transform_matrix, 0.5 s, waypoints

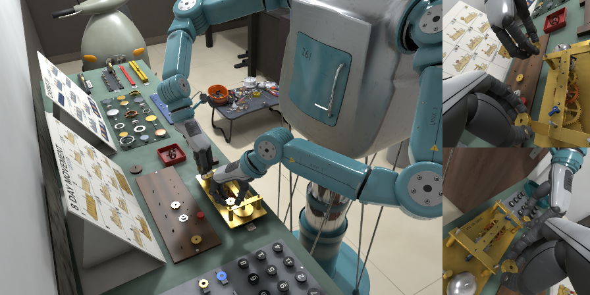R 426 -72 105, 0 0 -100, -4 100 0, 17, tips 15 31 124, 24 63 126, 6 62 125. L 413 74 94, 0 0 -100, -74 68 0, 17, tips 15 -29 124, 24 -61 125, 6 -62 125. Base. Camera 692 640 717, -34 -73 -59, -89 45 -4
right matrix: -0.999 -0.036 -0.002 0.426 -0.036 0.999 -0.002 -0.072 0.002 -0.002 -1.000 0.105; gripper: 0.017; thumb: 0.015 0.031 0.124; index: 0.024 0.063 0.126; middle: 0.006 0.062 0.125
left matrix: -0.677 -0.736 -0.003 0.413 -0.736 0.677 0.002 0.074 0.001 0.003 -1.000 0.094; gripper: 0.017; thumb: 0.015 -0.029 0.124; index: 0.024 -0.061 0.125; middle: 0.006 -0.062 0.125
base: 0.000 0.000 0.000

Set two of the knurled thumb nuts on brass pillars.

right matrix: -0.732 -0.682 0.001 0.415 -0.682 0.732 -0.003 -0.068 0.002 -0.003 -1.000 0.094; gripper: 0.002; thumb: 0.016 0.040 0.121; index: 0.023 0.057 0.124; middle: 0.006 0.058 0.123
left matrix: -0.668 -0.745 -0.003 0.413 -0.745 0.668 0.002 0.074 0.000 0.004 -1.000 0.095; gripper: 0.003; thumb: 0.015 -0.040 0.122; index: 0.023 -0.058 0.124; middle: 0.006 -0.056 0.123
